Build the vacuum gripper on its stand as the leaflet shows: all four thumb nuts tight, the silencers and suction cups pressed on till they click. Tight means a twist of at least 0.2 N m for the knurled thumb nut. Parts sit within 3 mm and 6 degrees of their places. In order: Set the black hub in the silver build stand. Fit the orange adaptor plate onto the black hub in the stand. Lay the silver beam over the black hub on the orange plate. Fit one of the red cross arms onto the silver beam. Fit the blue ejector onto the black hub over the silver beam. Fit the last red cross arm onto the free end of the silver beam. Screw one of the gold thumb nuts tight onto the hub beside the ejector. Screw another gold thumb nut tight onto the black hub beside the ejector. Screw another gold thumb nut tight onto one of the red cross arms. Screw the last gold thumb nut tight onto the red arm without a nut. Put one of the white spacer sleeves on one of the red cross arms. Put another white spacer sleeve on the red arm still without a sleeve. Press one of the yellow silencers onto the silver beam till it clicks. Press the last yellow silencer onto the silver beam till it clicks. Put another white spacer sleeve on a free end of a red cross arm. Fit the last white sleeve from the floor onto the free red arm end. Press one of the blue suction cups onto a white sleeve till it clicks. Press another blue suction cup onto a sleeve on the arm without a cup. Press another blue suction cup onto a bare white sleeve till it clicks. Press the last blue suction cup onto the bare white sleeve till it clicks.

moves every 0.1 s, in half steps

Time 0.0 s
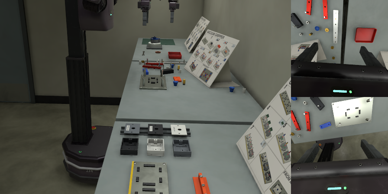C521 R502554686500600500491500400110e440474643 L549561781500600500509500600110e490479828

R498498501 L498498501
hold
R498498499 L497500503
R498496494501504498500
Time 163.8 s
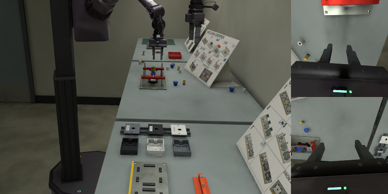C521 R557561594500600500514500401079e492482558 L523613712500600501401500512037e476504756

L535508554500474500500e497530516
L542508566500468500500e495538520
L546506575500466498500
L546506577500466498503
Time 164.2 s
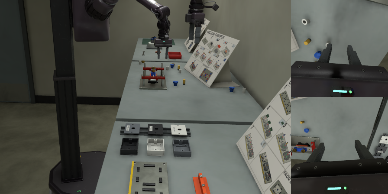C521 R558562594500600500514500401079e492482558 L532615726500600500401500489040e475510760

L546506577500466500500
L546506579500466500500
L548508579500466498500
L548508579500468498500
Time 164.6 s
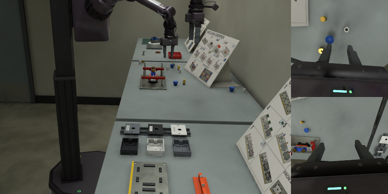C521 R557561594500600500514500401079e492482558 L543616743500600500407500463041e476514759

L542508574500470500500e525538477
L536510564500474500500
L525514546502480498500
L514514529502488498500
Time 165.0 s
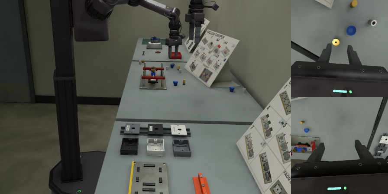C521 R557562594500600500514500401079e492482558 L552619758500600500416500446041e481521754

L505508514
L500500504500498498500
hold
hold
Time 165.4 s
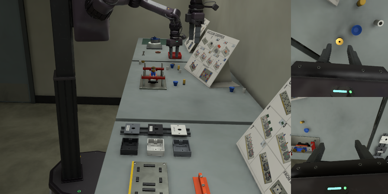C521 R557561594500600500514500401079e492482558 L553620759501600500418501443041e482522754

hold
L496520500
L494540502
L494548502500498502500
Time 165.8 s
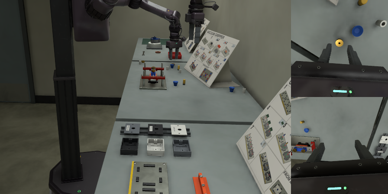C521 R557561594500600500514500401079e492482558 L552625760501600500417501444041e482525753

L496544502
L496538502
L494532502
L496518500
